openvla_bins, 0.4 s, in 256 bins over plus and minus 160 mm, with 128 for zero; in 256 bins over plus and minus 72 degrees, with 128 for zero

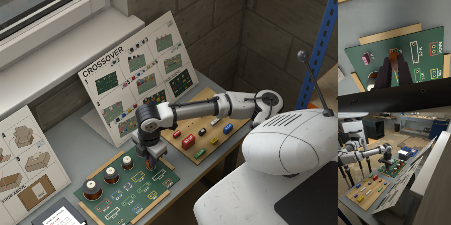R -60 156 1640, 0 63 77, 70 55 -45, 13. Base. Camera 2180, 0 -63 -77

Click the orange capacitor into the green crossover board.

128 130 130 128 128 128 0 128 128 128
